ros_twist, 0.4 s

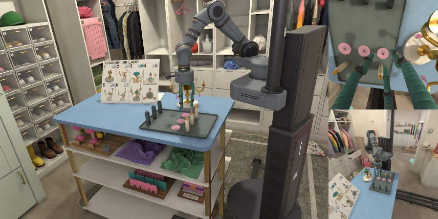R 366 275 77, 2 2 -100, 96 -27 2, 59. Base. Camera -483 1107 599, 71 -57 -41, -65 -75 -9

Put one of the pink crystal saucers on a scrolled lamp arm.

twist: {linear: {x: -0.007, y: 0.005, z: -0.055}, angular: {x: -0.04, y: 0.04, z: 0.00}}
gripper: {position: 0.059}
cmd_vel: {linear: {x: 0.000, y: 0.000}, angular: {z: 0.000}}
